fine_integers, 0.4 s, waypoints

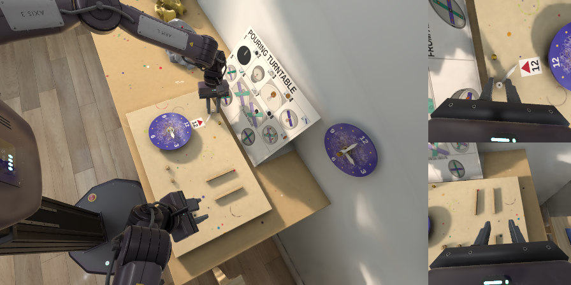R 431 -220 124, 61 1 -79, 2 -100 0, 39. L 638 126 39, -9 -33 -94, -97 26 0, 26. Base. Camera 390 -301 767, 24 36 -90, 91 -42 7
43053,-22043,12427,-29690,-286,-10210,3943,63796,12638,3909,17364,-22592,3030,2591,0,0,0

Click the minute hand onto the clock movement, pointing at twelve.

43080,-22064,12404,-29689,-284,-10210,3943,63785,12639,3887,17370,-22590,3028,0,-8,-8,2
